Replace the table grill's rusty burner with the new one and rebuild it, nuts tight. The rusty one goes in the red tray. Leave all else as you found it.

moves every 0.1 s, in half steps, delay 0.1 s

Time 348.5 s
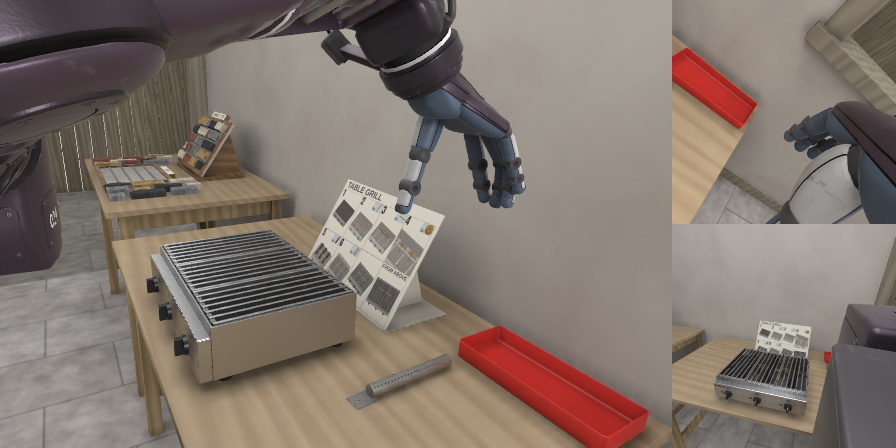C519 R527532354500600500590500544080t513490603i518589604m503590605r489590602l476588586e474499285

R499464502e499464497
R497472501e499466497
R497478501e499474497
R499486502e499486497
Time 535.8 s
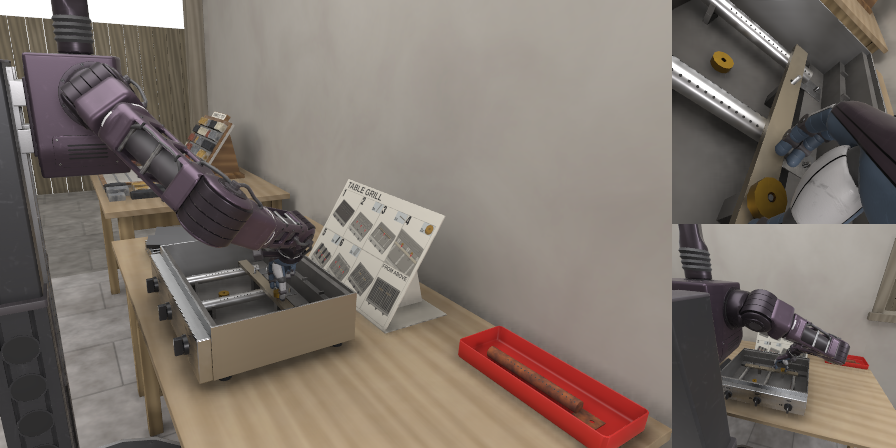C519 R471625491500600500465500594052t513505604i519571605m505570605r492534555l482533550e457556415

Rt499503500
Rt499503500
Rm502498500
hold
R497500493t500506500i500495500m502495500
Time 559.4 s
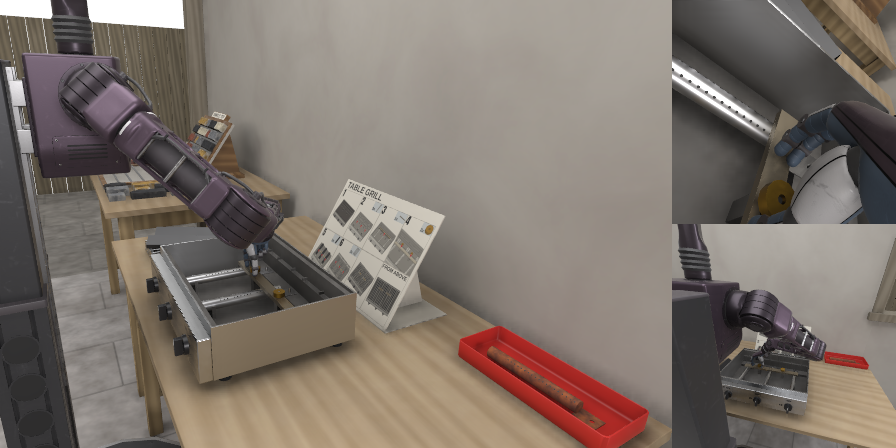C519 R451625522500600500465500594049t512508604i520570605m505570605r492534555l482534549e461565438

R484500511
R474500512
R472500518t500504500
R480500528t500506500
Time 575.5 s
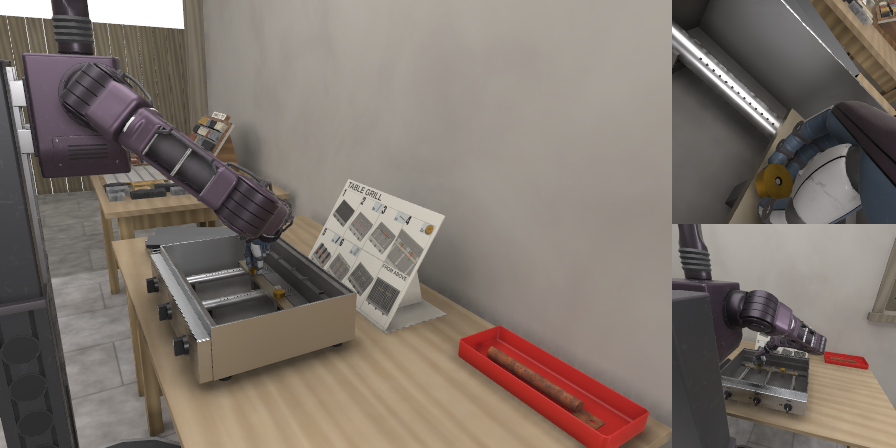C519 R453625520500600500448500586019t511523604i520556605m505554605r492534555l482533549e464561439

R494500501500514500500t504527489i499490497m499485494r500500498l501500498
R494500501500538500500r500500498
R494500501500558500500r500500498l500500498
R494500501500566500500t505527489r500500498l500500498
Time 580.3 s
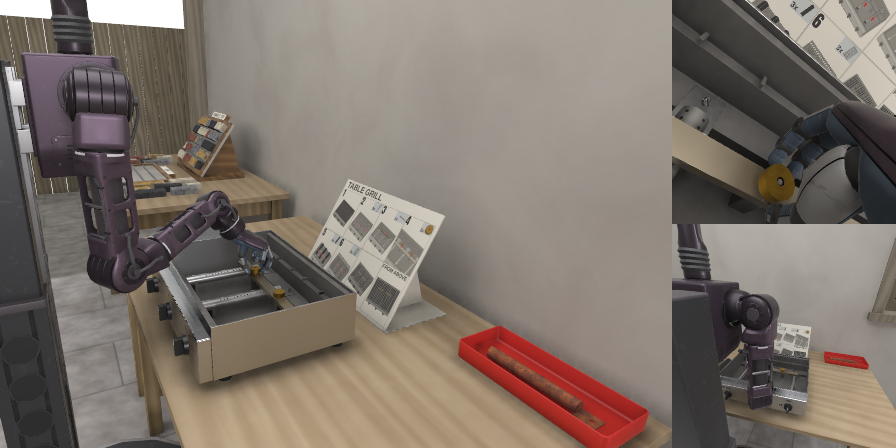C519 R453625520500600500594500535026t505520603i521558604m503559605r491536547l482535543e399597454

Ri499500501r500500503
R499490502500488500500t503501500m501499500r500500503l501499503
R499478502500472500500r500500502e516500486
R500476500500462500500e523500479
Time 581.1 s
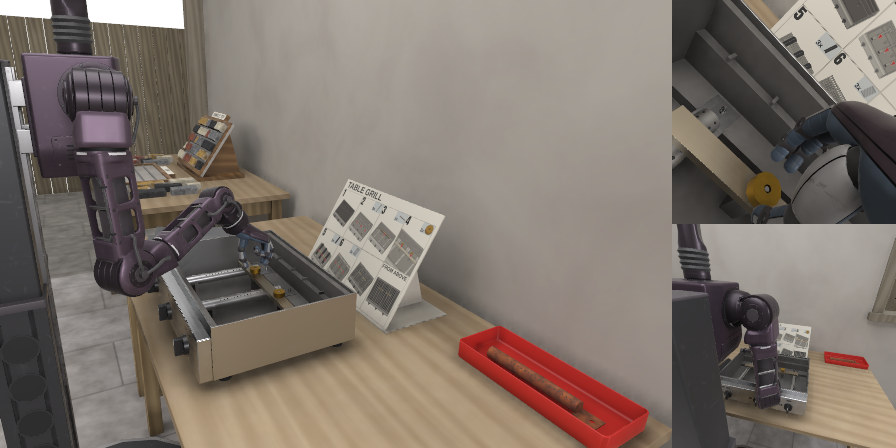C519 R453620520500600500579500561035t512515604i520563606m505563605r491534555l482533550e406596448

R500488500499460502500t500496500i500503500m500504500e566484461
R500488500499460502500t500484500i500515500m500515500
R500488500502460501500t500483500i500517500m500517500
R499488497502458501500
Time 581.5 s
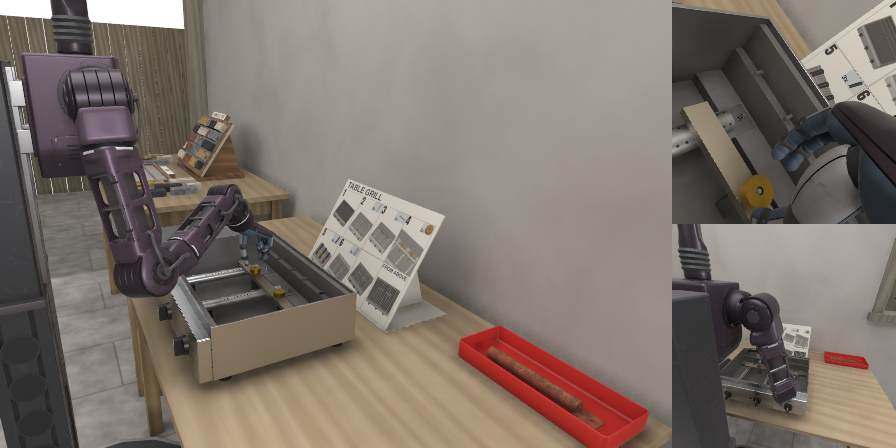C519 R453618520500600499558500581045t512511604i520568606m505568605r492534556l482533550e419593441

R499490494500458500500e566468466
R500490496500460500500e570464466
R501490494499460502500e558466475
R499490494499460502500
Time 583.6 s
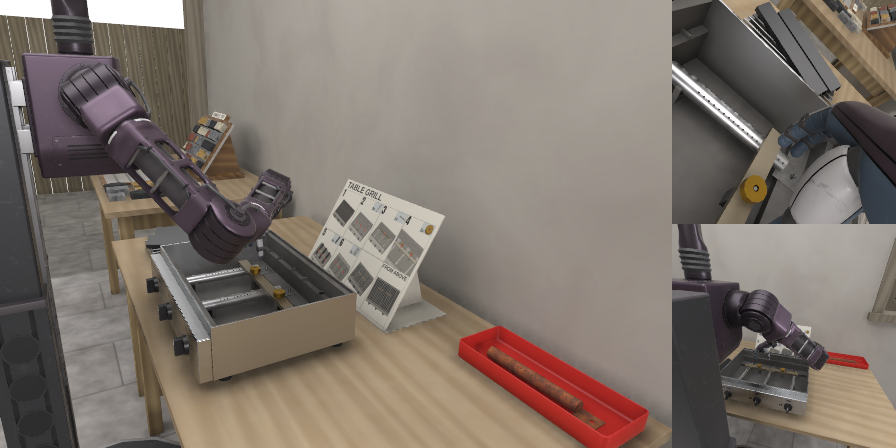C519 R453609515500600500449500586070t512498604i520581606m505581605r492533556l482533550e455570432

R499462502e498460499
R497470501e498468499
R497484501
hold
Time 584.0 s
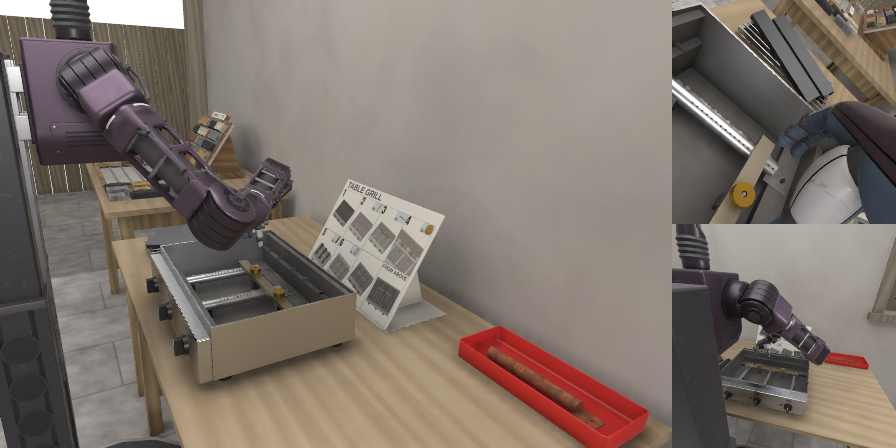C519 R453602515500600500449500586070t512498604i520581606m505581605r492533556l482533550e455563432

hold
hold
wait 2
Rt500498500i499502500m500501500r500499503
Rt500495500i498505499m499504500r500499516l501497509
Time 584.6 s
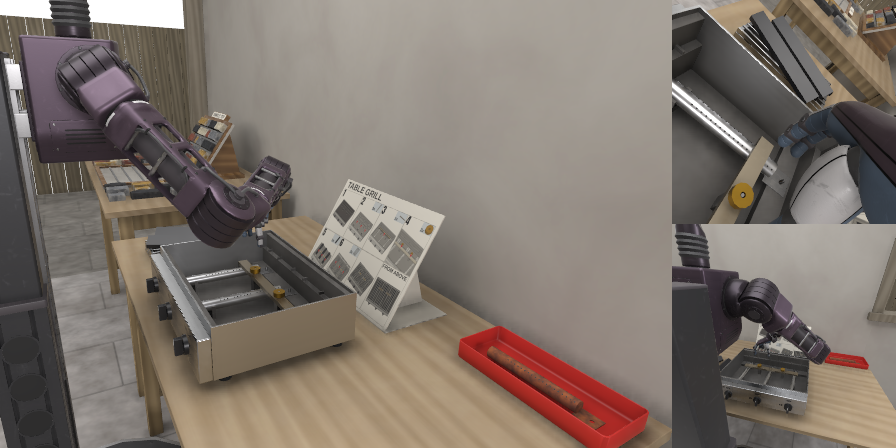C519 R453602515500600500450500586070t512498604i520581606m505581605r492533556l482533550e455563432

Rt500493499i498507499m499507500r498516539l500506530
Rt500494499i498506499m499507500r498544543l496532540
Rm499505500r498555528l493556525
Rr500542508l494545508
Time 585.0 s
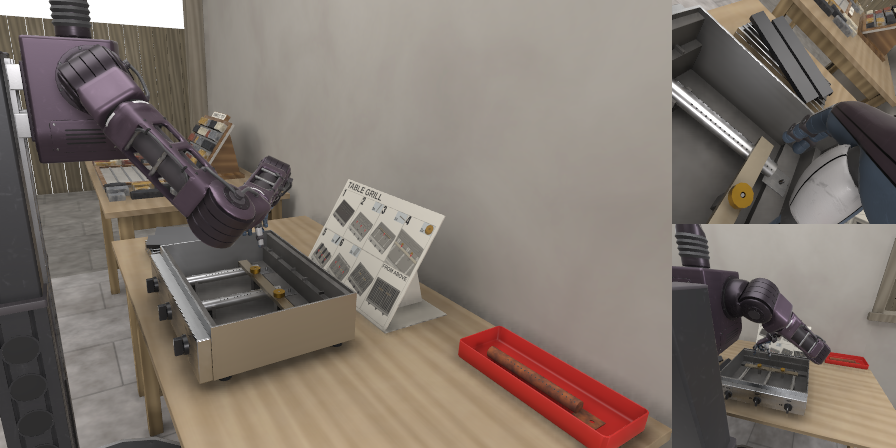C519 R453602515500600500450500586080t512491604i518588605m504587605r490547595l482538580e455562432

Rr500518499l498524496
Rr500507499l500509496
Rr500503499l500505497 B500503500
B500513500
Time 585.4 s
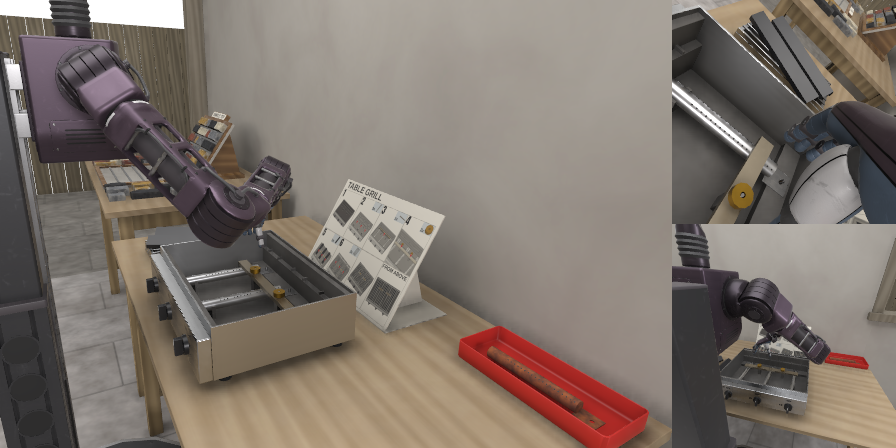C519 R453602515500600500450500586080t512490603i518589604m503589605r489588603l476585588e455563432

B500528500
B501541500
B501552500
B501557500
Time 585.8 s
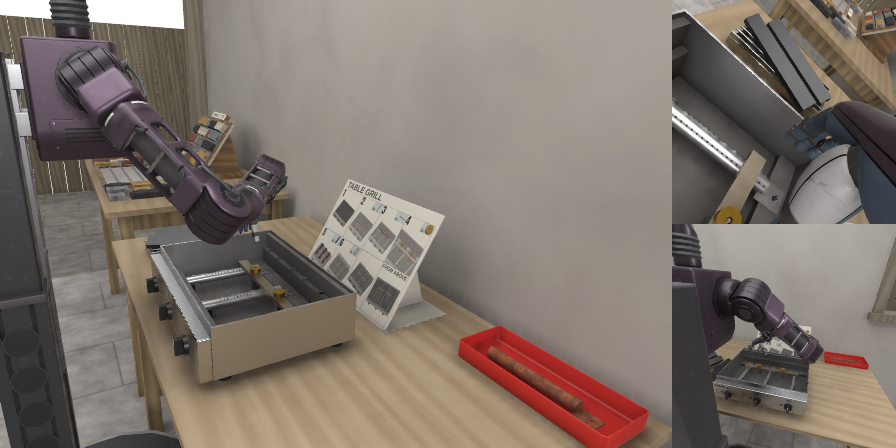C519 R448602524500600500450500586080t512490603i518589604m503589605r490590602l476588586e450563442

R500500500 B501556500
B501550500
B500540500
B500526500
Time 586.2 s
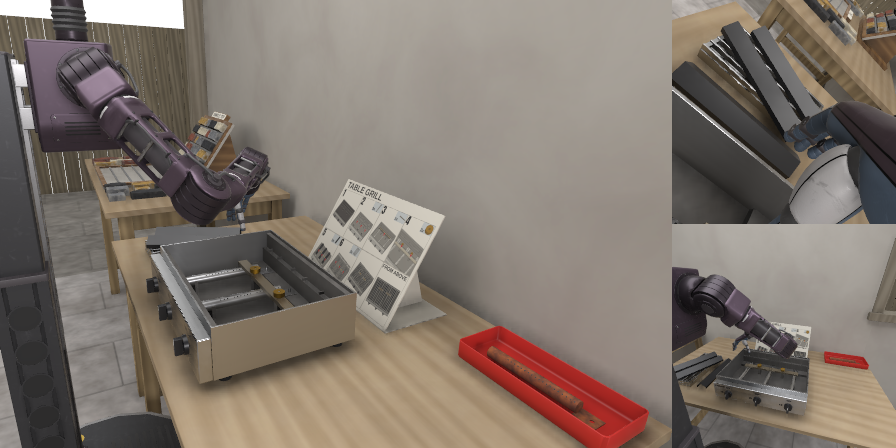C519 R436602546500600500449500586080t512490603i518589604m503589605r490590602l476588586e438562462

B500512500
hold
hold
hold
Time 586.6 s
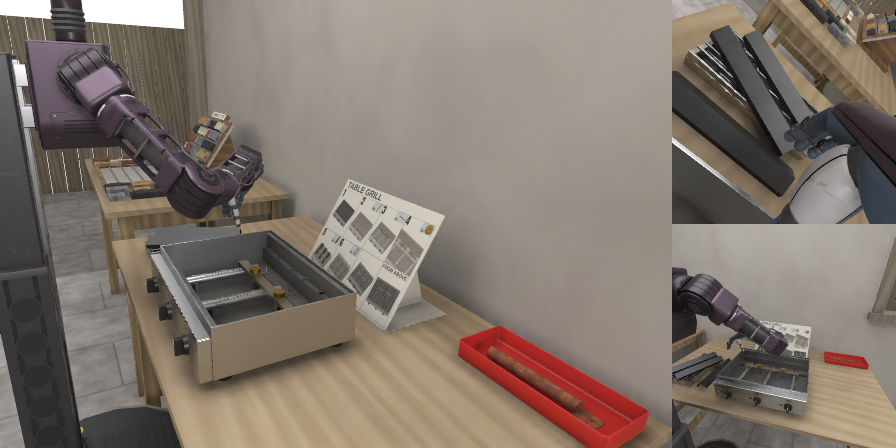C519 R433602552500600500450500586080t512490603i518589604m503589605r490590602l476588586e434562468

hold
hold
R469502530500508500500t500508501i500495501m500495500r500495500l500497502
R444504557500518500500
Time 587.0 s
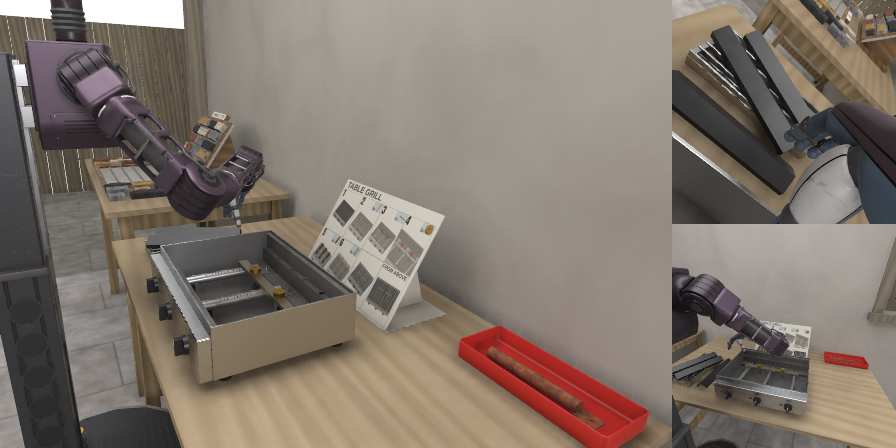C519 R433602551500600500450500586080t512490603i518589604m503589605r490590602l476588586e434563468

R429502573500522500500i500494501m500495500r500495500
R428502575498522499500i500496500m500495500r500495500e481532561
R427504572500522500500t500508501i500496501m500498500l501497502e484526563
R427504572500522500500t501500500i500499500m500498500l501499501e480526567
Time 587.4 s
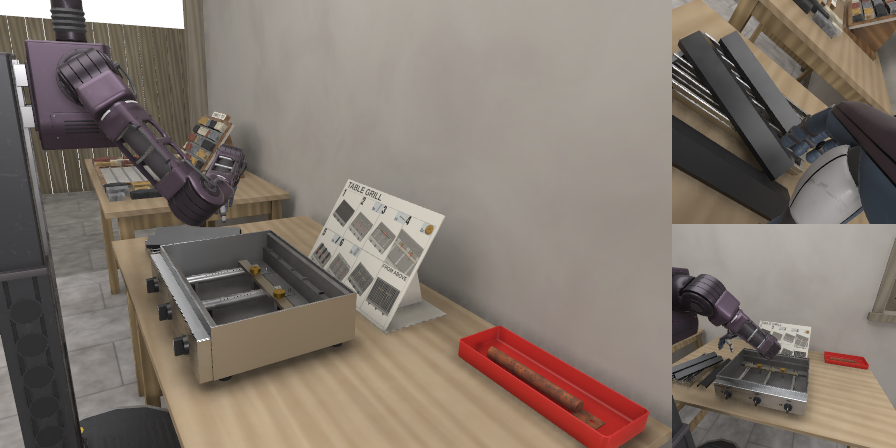C519 R421603564500600499462501592072t512498604i517582606m503583605r490584602l476585588e431569479

R427504572500522500500t500499500m500499500l501497501e479522572
R430502572501522498500e484512575
R430504572501522498500e479510576
R431508570500522500500l500499501e472510576
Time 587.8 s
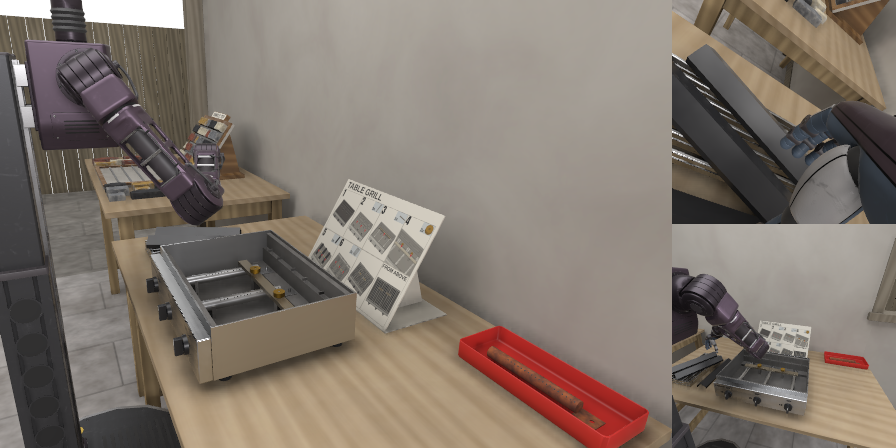C519 R406604579500600499477501597070t513498604i517581606m503581605r490581602l477581589e427573494

R437524564500520500500e468510567
R451540549500514500500e463514548
R470532529500508500500l500501500e472512523
hold
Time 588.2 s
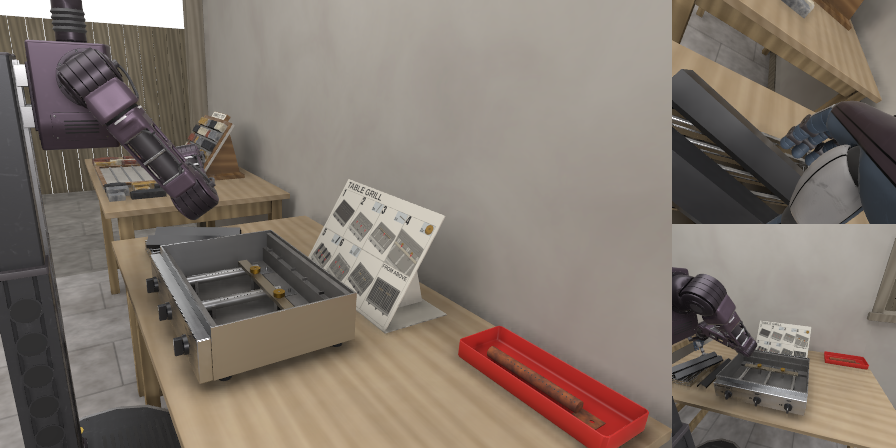C519 R394608592500600499490501600070t512498604i517581606m503581605r490581602l477581590e421575507

hold
hold
hold
hold
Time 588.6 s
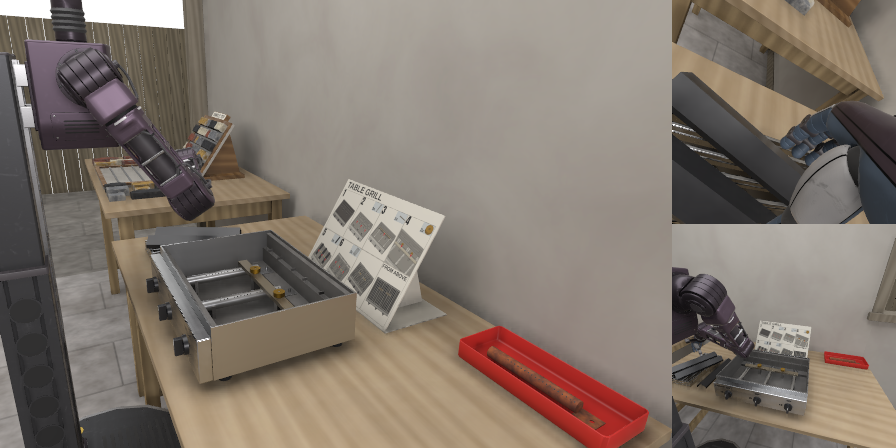C519 R392610593500600499492501600070t512498604i517581606m503581605r490581602l477581589e419576508

hold
R500500500
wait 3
R499542502
R500584500500502500500
R498596499
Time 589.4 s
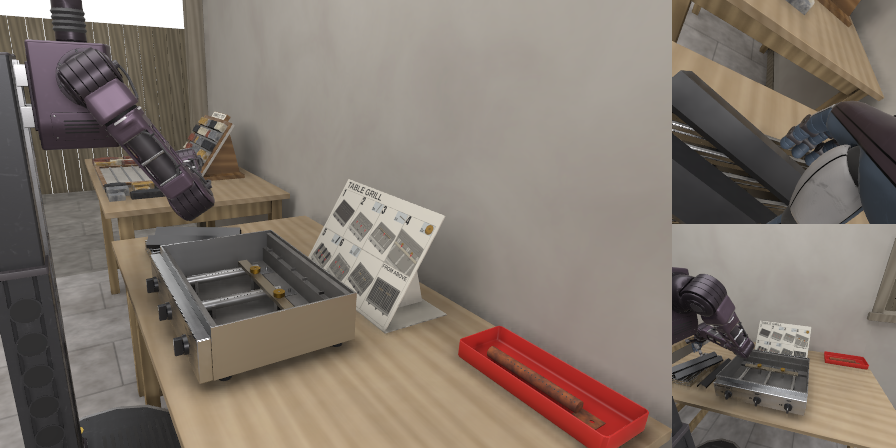C519 R393613593500600499492501600070t512498604i517581606m503581605r490581602l477581589e418577508

R498586499
R499570502
R499556502
R500532500
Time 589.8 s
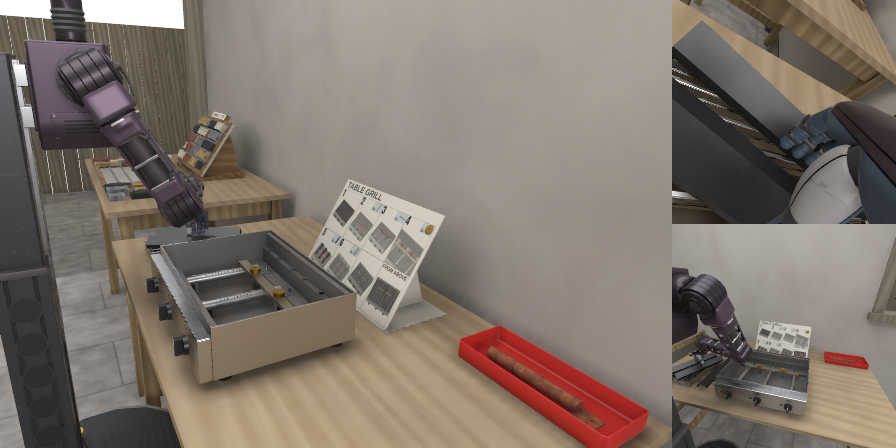C519 R392631593500600499493501600070t512498604i517581606m503581605r490581602l477581589e413580506

hold
hold
Rt500505500i500496500m500495500r500495500l500495502
hold
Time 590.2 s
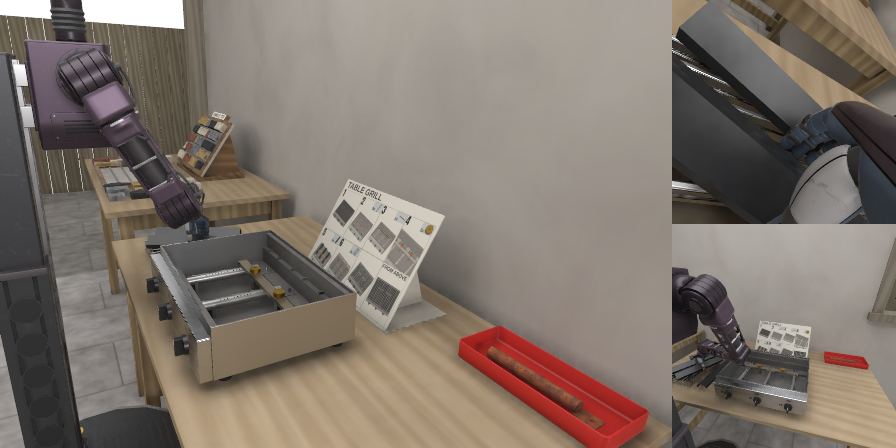C519 R393635593500600499493501600070t512498604i517581606m503581605r490581602l477581589e412580506

Rt500505500m500495500r500495500l500495502
Rt500505500i500496500m500495500r500495500l500495501
Rt500505500m500495500r500495500l500495500
Rt500505500i500496500m500495500r500495500
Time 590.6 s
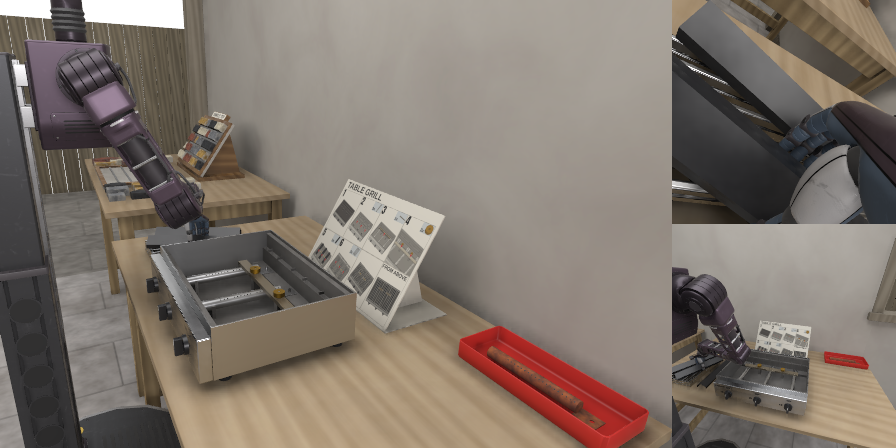C519 R393635593500600499493501600059t512504604i517576606m504575605r490575602l477574592e412580506

Rt500499500i500496500m500499500r500499500l500497500
Rt500499500l500495500
Rt500504500i500499500m500499500l499500500
Rt501515500i500496500m500496500r500498500
Rt501524497i500491499m500494499r500497500l500503500
Rt502526496i500489499m500493499r500496500
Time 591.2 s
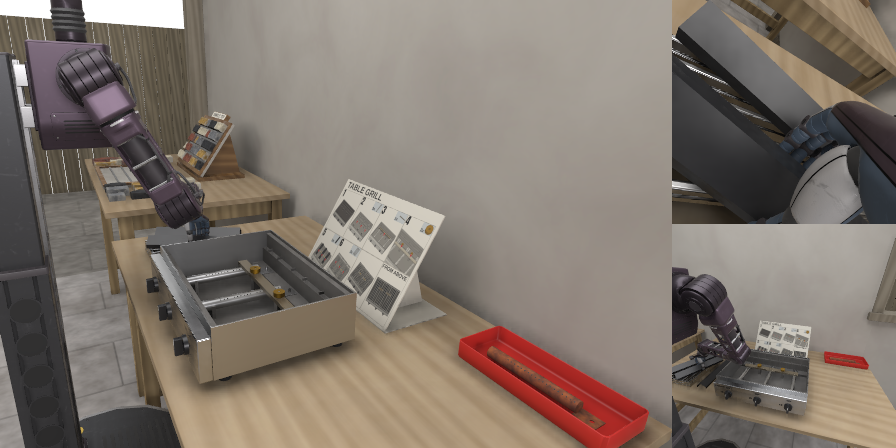C519 R393635593500600499493501600055t513505604i517573606m504573605r490573602l477569592e412580506

Rt501526496i500487499m500491499l500499500
Rl500498500
hold
hold
R499492502
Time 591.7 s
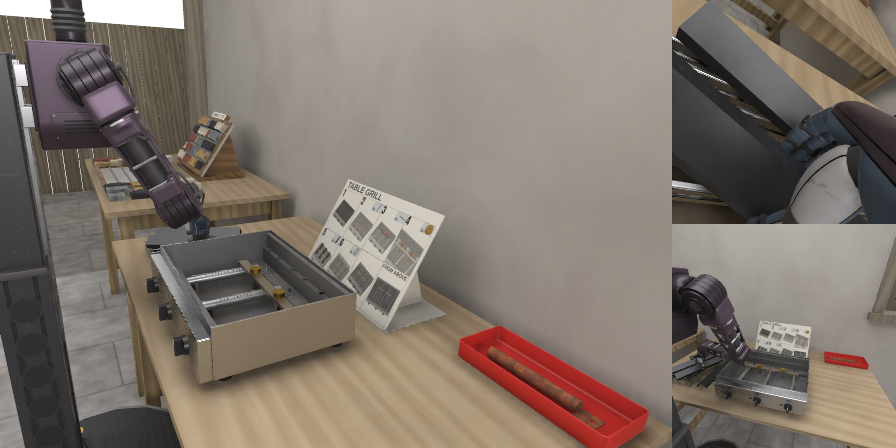C519 R393635593500600499493501600052t513507605i518573605m503573605r489573602l477568592e412580506

R499484502
R499474502
R497472501
R498478499
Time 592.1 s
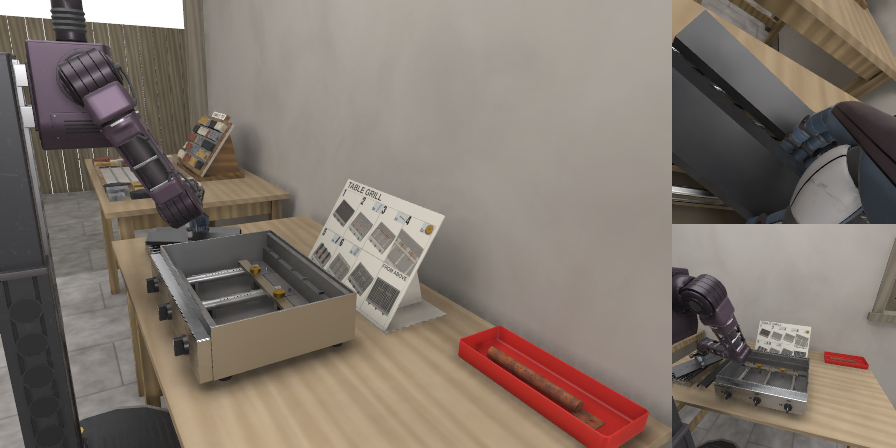C519 R393631593500600499493501600052t513507605i518573605m503573606r489573602l477568592e413580506

hold
hold
hold
R499476502
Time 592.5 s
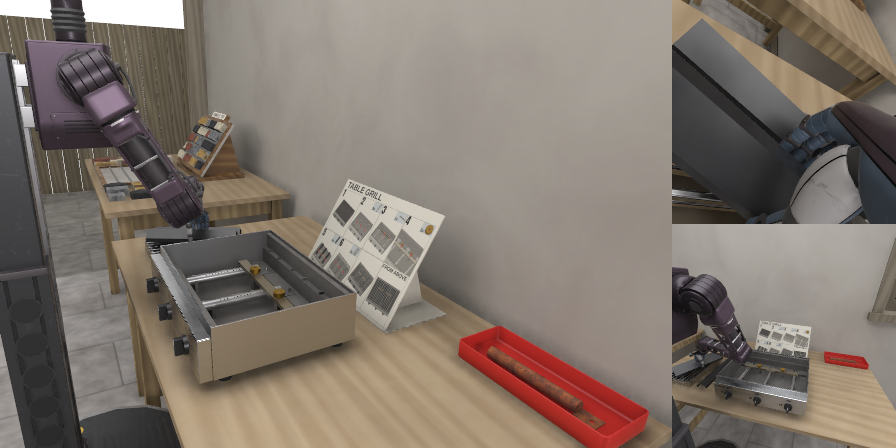C519 R393629592500600499493501600052t513507605i517573605m503573606r489573602l477568592e413580506

R499450502
R499426502e522486506
R500414500e528482508
R507406488t499525496e537478504
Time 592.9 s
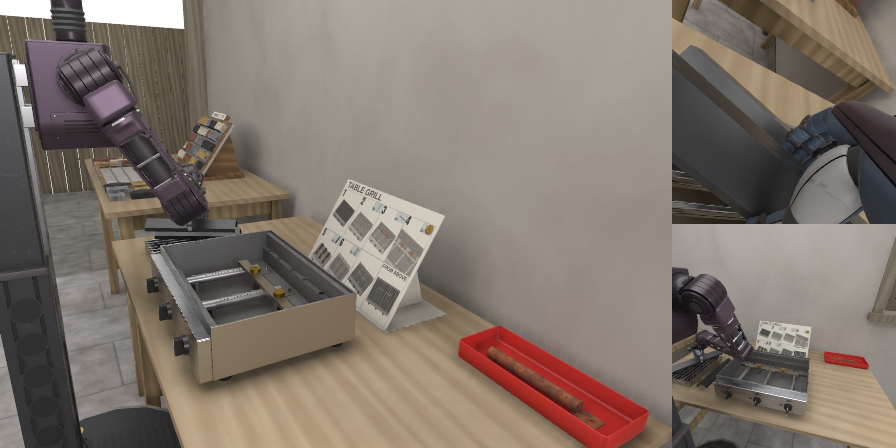C519 R393619593500600499493501600052t513507605i517572605m503573606r489573602l477568592e416579506

R517410473500498500500e558464494
R535436444500494500500e569462460
R549472420500492500500e562466423
R558494406500490500500
